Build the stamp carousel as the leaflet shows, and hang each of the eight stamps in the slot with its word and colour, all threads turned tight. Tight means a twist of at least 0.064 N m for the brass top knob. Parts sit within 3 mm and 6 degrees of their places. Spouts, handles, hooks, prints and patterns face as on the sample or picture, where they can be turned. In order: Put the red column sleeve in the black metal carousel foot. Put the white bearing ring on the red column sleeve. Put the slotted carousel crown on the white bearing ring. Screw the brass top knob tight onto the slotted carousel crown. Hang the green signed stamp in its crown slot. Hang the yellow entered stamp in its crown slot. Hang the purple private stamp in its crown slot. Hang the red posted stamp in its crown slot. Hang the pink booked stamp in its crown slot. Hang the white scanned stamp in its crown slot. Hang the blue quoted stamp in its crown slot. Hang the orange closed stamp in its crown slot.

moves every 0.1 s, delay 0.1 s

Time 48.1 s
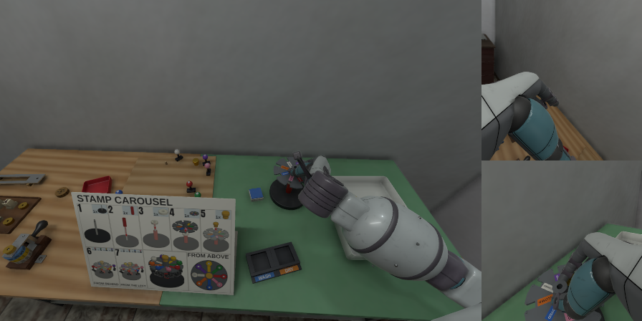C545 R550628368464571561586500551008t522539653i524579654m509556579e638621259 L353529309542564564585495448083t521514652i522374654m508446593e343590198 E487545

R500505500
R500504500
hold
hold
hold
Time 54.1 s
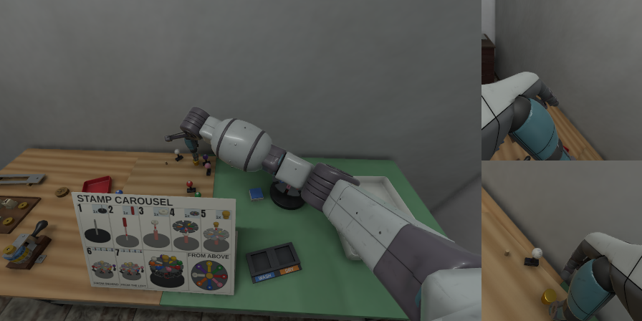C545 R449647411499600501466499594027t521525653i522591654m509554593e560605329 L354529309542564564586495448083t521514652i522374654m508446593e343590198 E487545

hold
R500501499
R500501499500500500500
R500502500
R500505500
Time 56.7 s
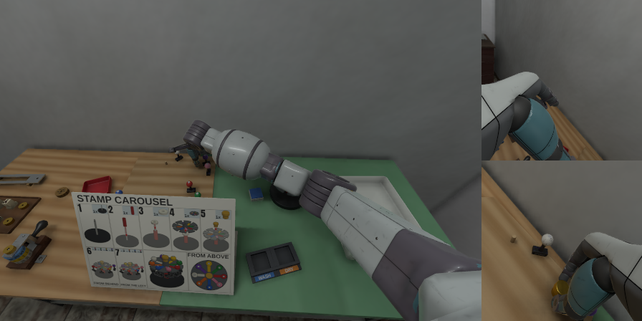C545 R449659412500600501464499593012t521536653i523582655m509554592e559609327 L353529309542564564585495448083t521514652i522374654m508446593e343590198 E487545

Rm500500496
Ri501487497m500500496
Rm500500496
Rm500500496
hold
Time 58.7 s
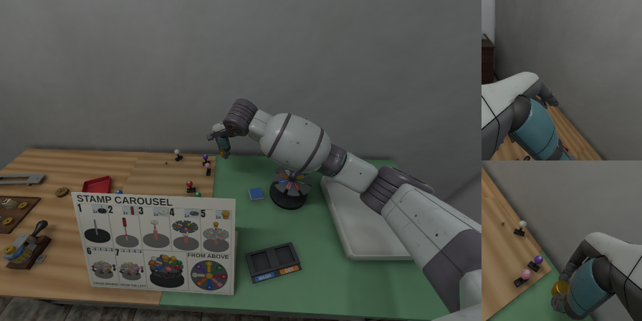C545 R484632397500600502457499590011t522537653i523581655m509555579e598602322 L353529309543564564585495448083t521514652i522374654m508446593e343590198 E487545

R553491478499498499500e554484478
R553491479499497499500e553482475
R553491479e551481472
R554491478499498500500e551478469
R553491478499498500500e551474467
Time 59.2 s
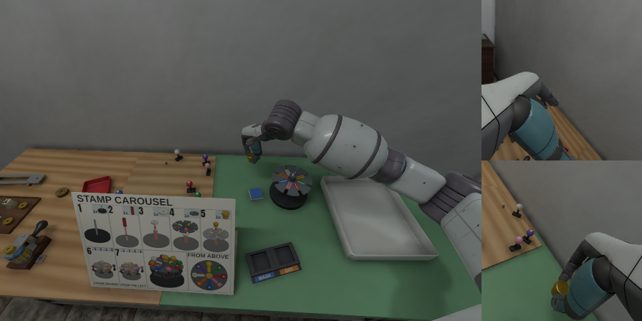C545 R514627385501600502454499589011t522537653i523581655m509555579e625594310 L353529309543564564585495448083t521514652i522374654m508446593e343590198 E487545

R553491478499497500500
R553491479499497500500
R552491479499498500500
R546494482499498500500
R537498485
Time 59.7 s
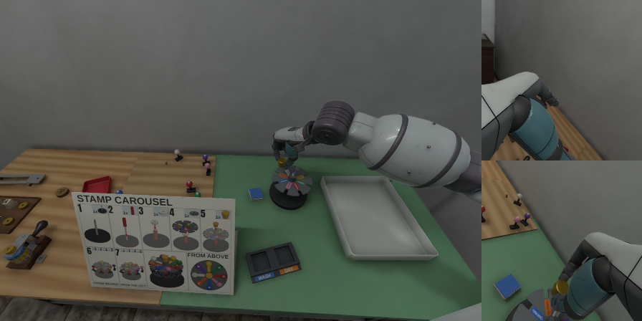C545 R541623374500600501450499587011t522537653i523581655m509555579e650578291 L353529309543564564585495448083t521514652i522374654m508446593e343590198 E487545

R524505490499499500500
R512511496
R504512499
hold
hold
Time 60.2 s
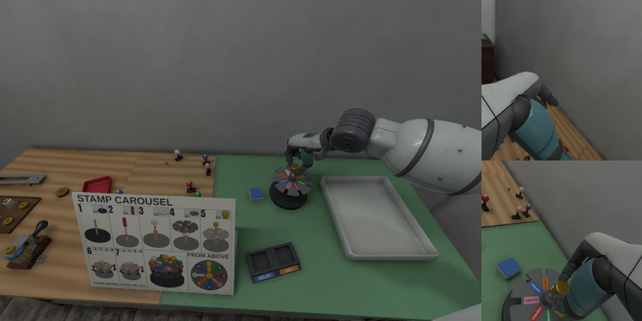C545 R550626370500600501449499586011t522537653i523581655m509555579e658570281 L353529309542564564585495448083t521514652i522374654m508446593e343590198 E487545

R500499500
hold
R500501500
R500504499499500501500
R500506499499500502500
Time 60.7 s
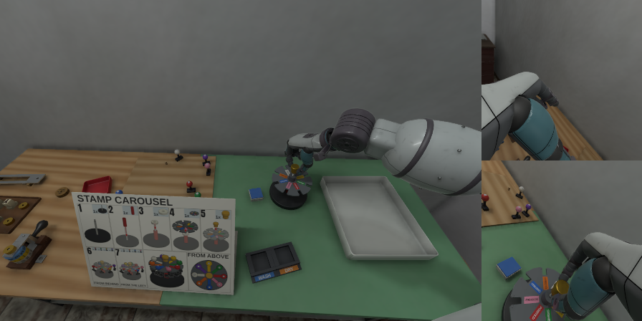C545 R550626370500600501449499586011t522537653i523581655m509555579e658570281 L353529309542564564585495448083t521514652i522374654m508446593e343590198 E487545

R500506499
R500505500
R500504500
hold
Rt500513496i502487496m500501499
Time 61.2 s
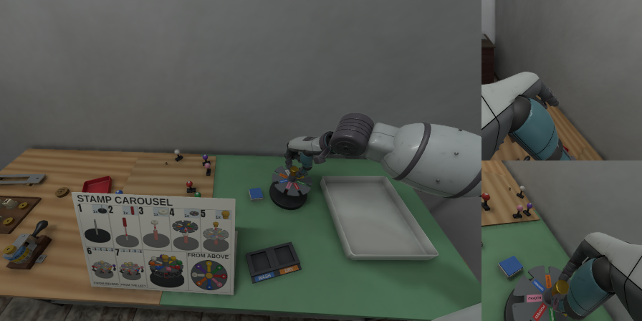C545 R550630370498600500449499586011t522537653i523581655m509555579e659570281 L353529309542564564585495448083t521514652i522374654m508446593e343590198 E487545

hold
hold
hold
R500501500499503501500
R500503500499507502500
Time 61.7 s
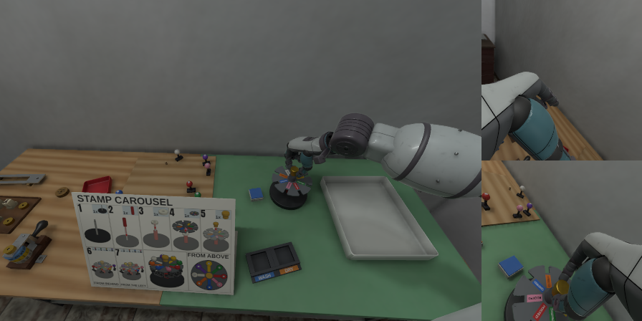C545 R550630370498600500449499586011t521537653i523581654m509556578e659570280 L353529309542564564585495448083t521514652i522374654m508446593e343590198 E487545

R500503500499512501500
R500501499500516500500
R500501499500518500500
R499501500500518500500t503513497
R499501500500518500500e493511507
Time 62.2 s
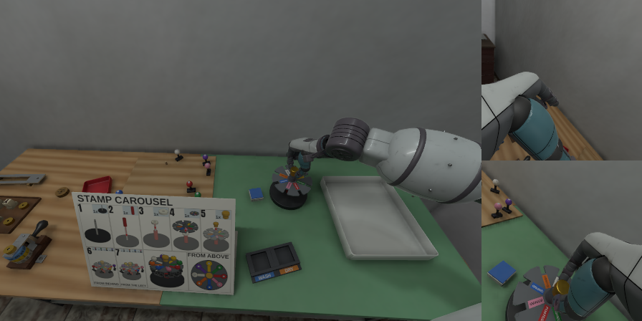C545 R550630370496600499472499596011t520537653i523582654m509556578e657573281 L353529309542564564585495448083t521514652i522374654m508446593e343590198 E487545

R500501499500518500500
R500501499500515499500
R499501500500511499500
R499501500500506499500
hold
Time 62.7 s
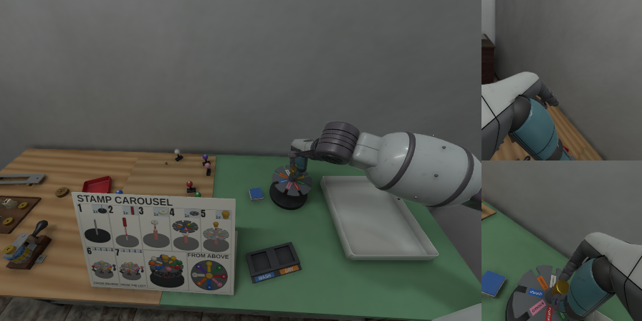C545 R550630370496600500497499600011t521538653i523582654m509556578e654579284 L353529309542564564585495448083t521514652i522374654m508446593e343590198 E487545

hold
R500501500500500500500t502509498i502490498
Rt501503499i501497499
Rt500499500i500501500
hold
Rt500499500
Rt500499500i500501500
Rt500498500i499502500
hold
R500500499
R500497497500500498500t500497500m500499505
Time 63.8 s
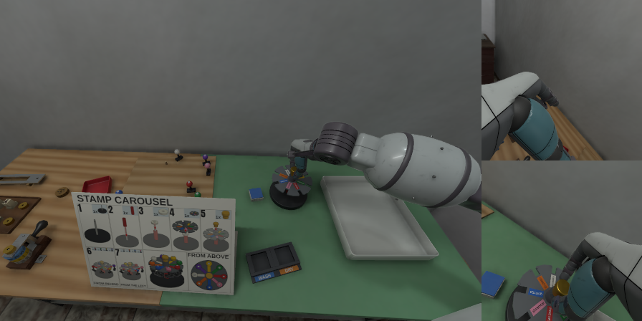C545 R550630370497600501498499600016t521534653i523585654m509556578e653580284 L353529309542564564585495448083t521514652i522374654m508446593e343590198 E487545

R502494494500499497500m500498509
R509495491500495497500t501498500i500499500
R517498489500492499500
R515499483500490500500i501494499
R507500479499489500500i501492499m500500501
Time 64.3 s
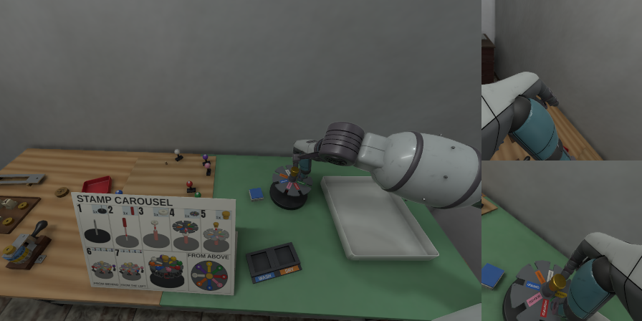C545 R553629366500600501492499600020t521532653i522591655m509554587e657575281 L353529309543564564585495448083t521514652i522374654m508446593e343590197 E487545

R494500480499489500500i501491499
R483500485500488501500i502491499
R476501495500488501500i501496499
R479502507499488500500i500501500
R489502517499489500500i499503501
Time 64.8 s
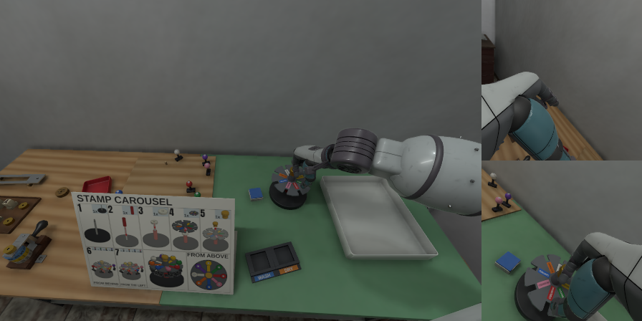C545 R551629360500600501474499596015t521532653i524579653m509554588e660570278 L353529309542564564585495448083t521514652i522374654m508446593e343590198 E487545

R499501522500489501500i499504501
R511500520500489501500i499505501m500500501
R521500516500490500500i498506501
R526501507500490500500i499501500
R525502496500490500500
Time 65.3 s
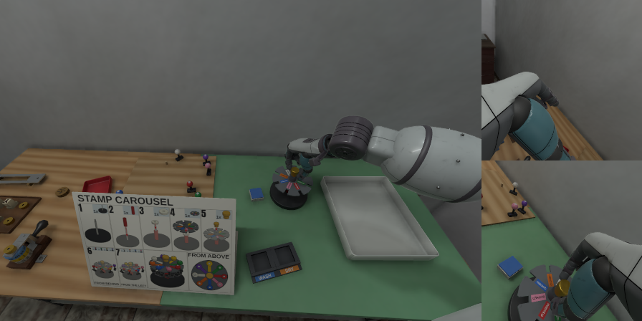C545 R550629367500600500456500590019t521532653i523587655m509554588e659570280 L354529309542564564585495448083t521514652i522374654m508446593e343590198 E487545

R518501486500490500500i500495499
R508501479500490500500i501493499
R494502479499489500500i501492499
R483502482499488501500i501493499
R477501494499488501500
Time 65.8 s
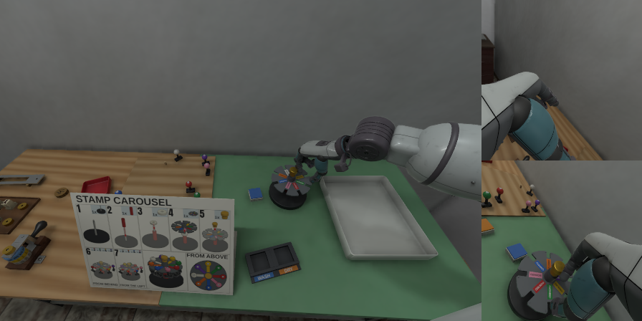C545 R558629363500600501440499580016t521531653i523581654m509554589e664559273 L353529309542564564585495448083t521514652i522374654m508446593e342590198 E487545

R480501507499489500500i499503501
R487501517499489500500i499505501
R498502522500489500500i499506501
R510501523500489500500i498506501e495502509
R519501519500490500500i498502501
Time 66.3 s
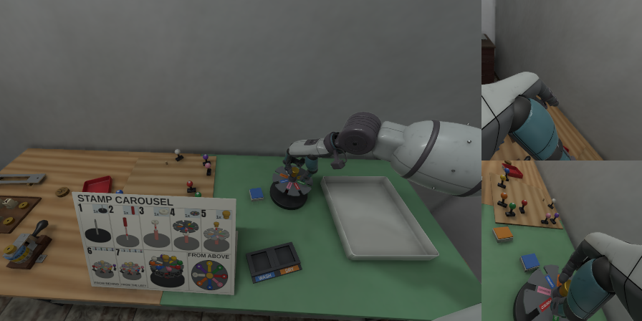C545 R550629366499600500424499566017t521532653i523584654m509554589e661567279 L354529309542564564585495448083t521514652i522374654m508446593e343590198 E487545

R523502508500490500500
R523503497500490500500i500496500
R517502487499489499500i500494499
R508502479499489499500i501491498
R496503475499489500500i501490498
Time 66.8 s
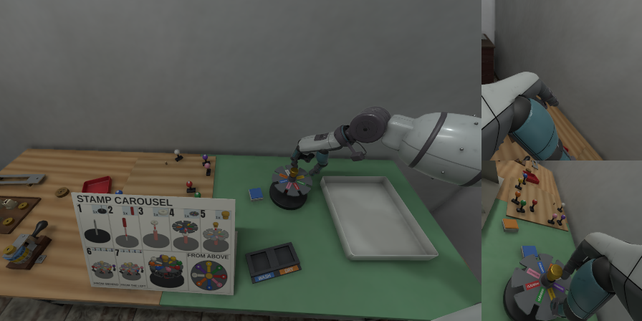C545 R560629370499600501414499551021t521531653i521591656m509554589e662563277 L353530309542564564585495448083t521514652i522374654m508446593e343590198 E487545

R485504475499488500500i500496499
R476501488499488499500
R472500503499489499500i499503500m500500501
R480501519499490500500i499504501m500500502
R490501527499490500500m500500503
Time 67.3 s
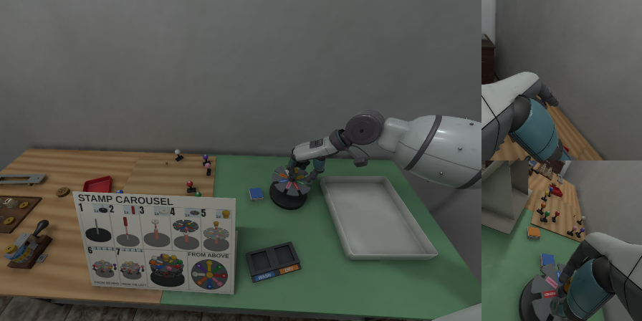C545 R552630363500600501406500533016t521531653i523582654m509554589e660567280 L353529309542564564586495448083t521514652i522374654m508446593e343590198 E487545

R497500520500494500500
Rt500499500m500500502
hold
hold
hold
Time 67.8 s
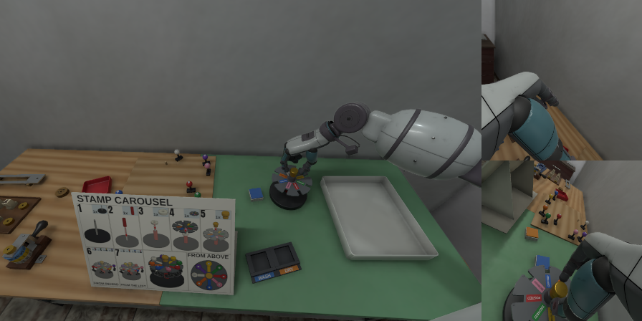C545 R549630370500600500403499524018t521531653i522585655m509554592e654573287 L353529309542564564585495448083t521514652i522374654m508446593e343590198 E487545

hold
R501501501
R501501501
hold
hold
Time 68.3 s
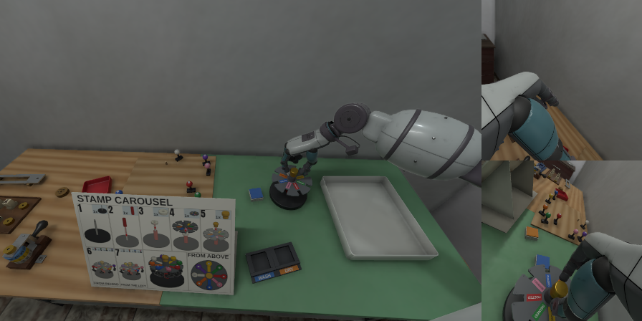C545 R550630370500600500403500524018t521531653i522585655m509554592e655573286 L353529309542564564585495448083t521514652i522374654m508446593e343590198 E487545

hold
hold
Rt500502501i500496500
Rt500504500i501495500
Rt500504500i501494500
Rt500505500i500499500
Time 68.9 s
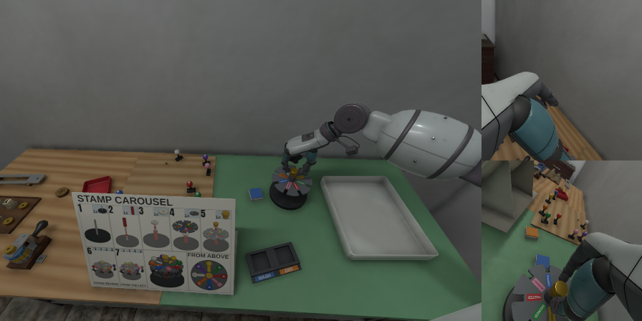C545 R550630371500600500403500524014t521533653i523582655m509554592e655573286 L353529309542564564585495448083t521514652i522374654m508446593e343590198 E487545

hold
Rt500503499i501494498
Rt501511497i502484496m500500497
Rt502519494i504477493m500499496
Rt502521493i504476492m500500496
Rt502522493i504476492m500500496
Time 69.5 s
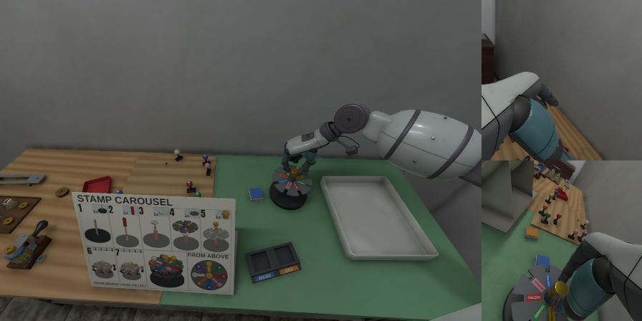C545 R550630371500600500403500524010t521536653i523579655m509554590e655573286 L353529309542564564585495448083t521514652i522374654m508446593e343590198 E487545

R501500500500503500500m500500496
R501500500500509500500m500500496
R501500500500518500500m500500496
R501500499500526500500
R501500499500530500500m500500496
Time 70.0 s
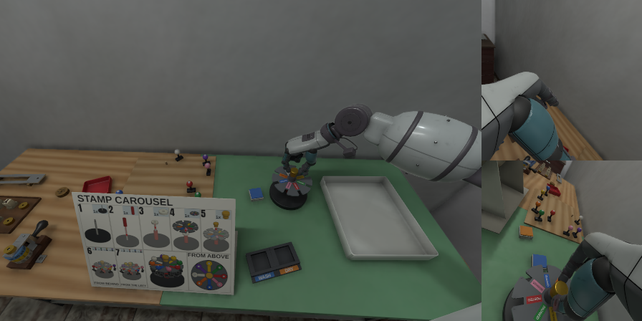C545 R550630371500600500407500537010t521536653i524579655m509554584e656572285 L353530309542564564585495448083t521514652i522374654m508446593e343590198 E487545

R501500499500532500500
R501500500501529500500
R501500500501523499500m500502498e502498498
R500499500501515499500
hold
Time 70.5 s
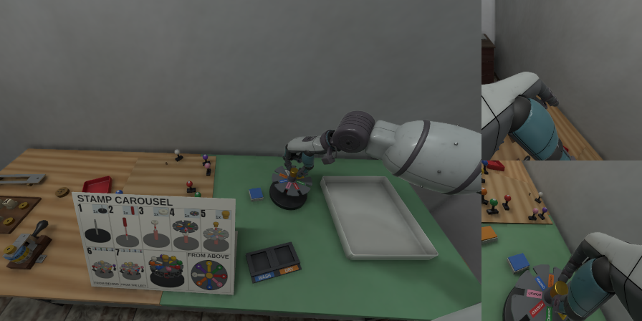C545 R550630370500600500436500577010t521536653i523579655m509555579e659569281 L353529309542564564585495448083t521514652i522374654m508446593e343590198 E487545

hold
R501500500500500500500
hold
R500500500500504500500
R500500500500510500500
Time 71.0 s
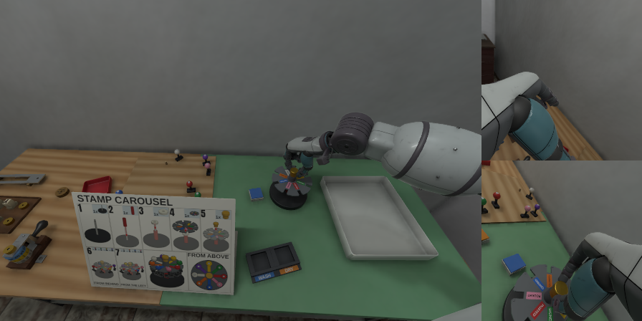C545 R550630370500600501442499581011t521536653i524579655m509556578e659569281 L353529309542564564585495448083t521514652i522374654m508446593e343590198 E487545

R500500500500517500500
R500500500500525500500t504522493
R500500499500530499500
R500500499500532499500
R500500499500528499500
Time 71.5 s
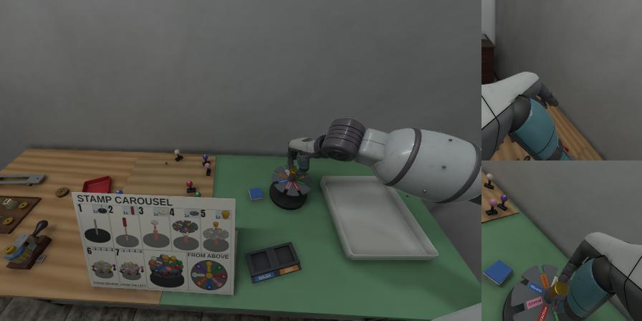C545 R550630370500600500478500598011t521536653i524579655m509556578e656575283 L353529309542564564585495448083t521514652i522374654m508446593e343590198 E487545

R500500499500522500500
R500500499500514499500
R500499499500507499500
hold
hold
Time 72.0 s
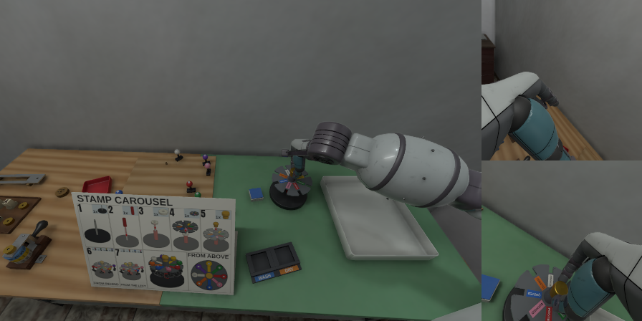C545 R550630370500600500507500600011t521536653i524579655m509556578e651583286 L353529309542564564585495448083t521514652i522374654m508446593e343590198 E487545

hold
R500500500500507500500
R500500500500515500500e489511510
R499500500500518500500
R499500499500517499500
R499500499499511499500
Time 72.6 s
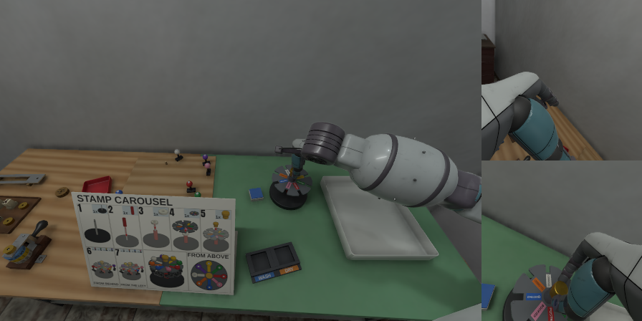C545 R550630370499600501523499597011t521536653i524579655m509556578e647587290 L354529309542564564585495448083t521514652i522374654m508446593e343590198 E487545

hold
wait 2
Rt503511497i502488497
Rt499500500i500499500
Rt500499500i500501500
hold
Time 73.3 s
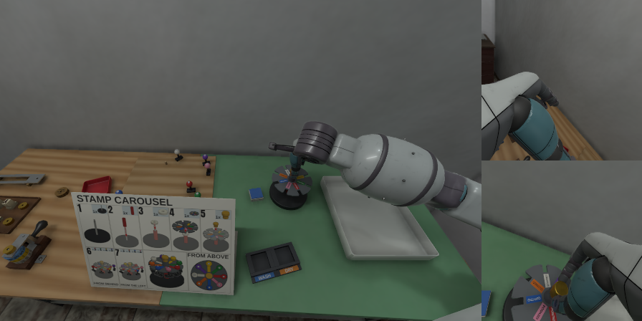C545 R550630370500600500533500594013t520535653i523580655m509556578e644590292 L353529309542564564585495448083t521514652i522374654m508446593e343590198 E487545

R500500500t500499500
Ri500500499
Rt500495500i499504500m500500501
Rt501495500i499506500m500499506
Rt501497500m500499507
Ri500501500m500500507
Rm499500507
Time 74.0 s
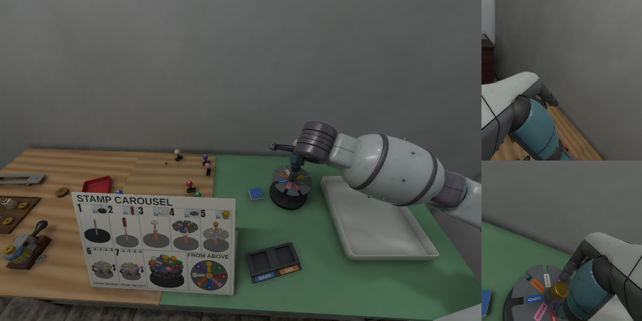C545 R550630370500600500533500595021t521530653i522587655m509555584e644590292 L354529309542564564585495448083t521514652i522374654m508446593e343590198 E487545

Rm499500506
R500500500500496500500m500499505
R500500501500488500500m500500502
R501500501500479500500m500500502
R501500500500470501500m500500501
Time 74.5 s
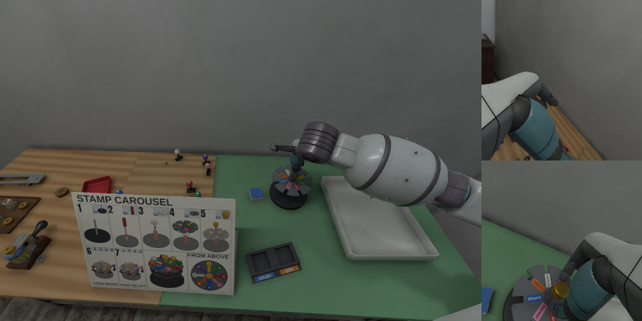C545 R550630370501600500526500597020t521530653i523586655m509554592e646588291 L354529309542564564585495448083t521514652i522374654m508446593e343590198 E487545

R501500500500464501500
R500499500500462501500
R500499500500461501500e519468486
R500500501499461502500
R500500501499462502500
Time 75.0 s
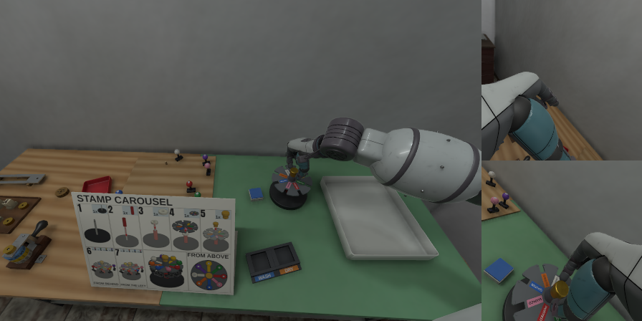C545 R550630370502600500465501594020t521530653i523586655m509554593e656574283 L353529309542564564585495448083t521514652i522374654m508446593e343590198 E487545

R500500501500464502500e505485499
R501499501500465502500
R500498502500465501500
R499499501499467501500
R499499501499472501500
